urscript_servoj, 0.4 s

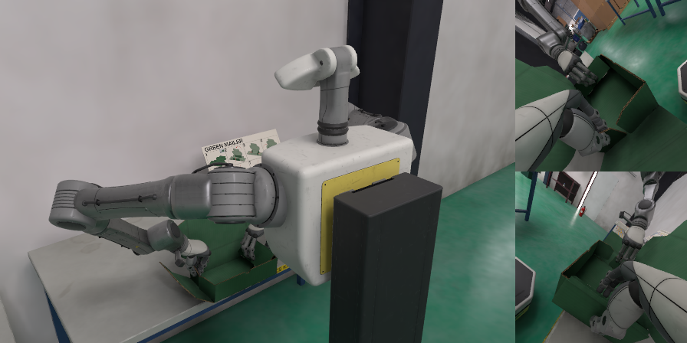R joints 77 46 -127 101 28 11 33, 510 -82 850, 0 11 -99, -6 99 11, 43, tips 14 24 133, 25 82 135, 7 84 135, -11 80 131. L joints 66 57 -108 97 -70 7 115, 528 150 859, 27 1 -96, -7 100 -1, 0, tips 17 -40 134, 24 -53 135, 7 -55 135, -11 -57 130. Torso joints 834. Base. Camera -629 612 1726, 79 -48 -39, -53 -84 -3
servoj([1.3506, 0.7960, -2.2110, 1.7688, 0.4818, 0.1838, 0.5710]) # right
rq_move(149) # right
set_thumb([0.014, 0.024, 0.133]) # right
set_index([0.025, 0.082, 0.135]) # right
set_middle([0.007, 0.084, 0.135]) # right
set_ring([-0.011, 0.080, 0.131]) # right
servoj([1.1530, 0.9998, -1.8796, 1.6875, -1.2176, 0.1212, 2.0079]) # left
rq_move(255) # left
set_thumb([0.017, -0.040, 0.134]) # left
set_index([0.024, -0.053, 0.135]) # left
set_middle([0.007, -0.055, 0.135]) # left
set_ring([-0.011, -0.057, 0.130]) # left
set_torso([0.834])
set_base([0.000, 0.000, 0.0000])

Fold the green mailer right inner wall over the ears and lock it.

servoj([1.3346, 0.7945, -2.2032, 1.7381, 0.4843, 0.2226, 0.5604]) # right
rq_move(156) # right
set_thumb([0.013, 0.025, 0.133]) # right
set_index([0.025, 0.079, 0.135]) # right
set_middle([0.007, 0.083, 0.135]) # right
set_ring([-0.011, 0.079, 0.131]) # right
servoj([1.1207, 0.9965, -1.8187, 1.6521, -1.1809, 0.1846, 1.9490]) # left
set_thumb([0.012, -0.070, 0.120]) # left
set_index([0.020, -0.034, 0.126]) # left
set_middle([0.006, -0.048, 0.131]) # left
set_ring([-0.011, -0.056, 0.131]) # left
set_base([0.000, 0.000, 0.0002])
